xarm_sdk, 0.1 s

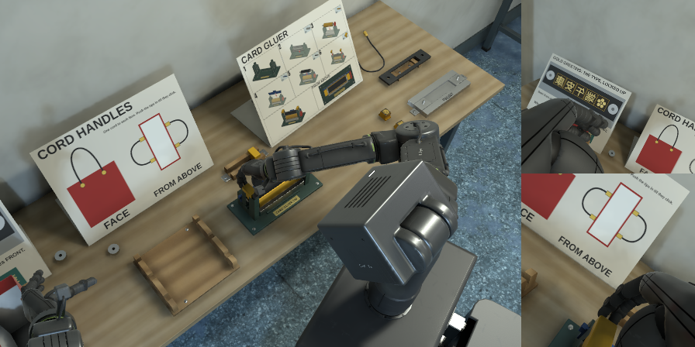R 485 -283 129, 4 16 -99, 96 -28 -1, 33, tips 12 16 104, 20 61 105, 5 62 105, -8 36 47, -19 35 43. L 528 212 450, 24 -79 -57, -91 -39 16, 81, tips 13 10 103, 18 -89 104, 3 -89 105, -11 -90 102, -24 -88 86. Base. Camera 51 346 1303, 31 -48 -82, -84 -54 0
right.set_servo_cartesian([484.7, -282.5, 129.3, -179.7, -9.6, 73.5])
right.set_gripper_position(348)
right.move_thumb(12.3, 15.8, 104.2)
right.move_index(20.2, 61.2, 105.3)
right.move_middle(5.4, 61.5, 105.1)
right.move_ring(-8.3, 36.3, 47.3)
right.move_little(-18.6, 35.4, 42.9)
left.set_servo_cartesian([528.5, 212.1, 449.6, 164.2, -53.5, -53.9])
left.set_gripper_position(850)
left.move_thumb(12.6, 10.3, 103.3)
left.move_index(17.8, -89.0, 104.3)
left.move_middle(3.4, -89.5, 105.3)
left.move_ring(-10.6, -90.1, 102.1)
left.move_little(-23.6, -87.9, 85.7)
base.move(0.0, 0.0, 0.0)

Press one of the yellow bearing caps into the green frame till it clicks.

right.set_servo_cartesian([484.5, -283.2, 134.1, -179.9, -10.3, 73.5])
right.set_gripper_position(365)
right.move_thumb(12.2, 15.8, 104.1)
right.move_index(20.2, 62.7, 105.3)
right.move_middle(5.4, 63.0, 105.0)
right.move_ring(-8.4, 35.6, 47.0)
right.move_little(-18.3, 35.5, 43.0)
left.set_servo_cartesian([528.5, 212.2, 449.3, 164.1, -53.5, -53.9])
base.move(0.0, 0.1, 0.0)
